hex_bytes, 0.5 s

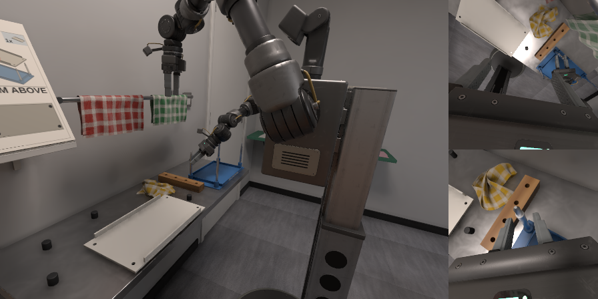R -136 375 1057, -68 71 -20, -28 0 96, 35. L -187 36 829, 0 100 0, 2 0 100, 110. Base. Camera 487, 2 28 96, 100 -7 0

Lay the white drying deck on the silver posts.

84E7F366580374F843AE87F36118917F580535B000800800800
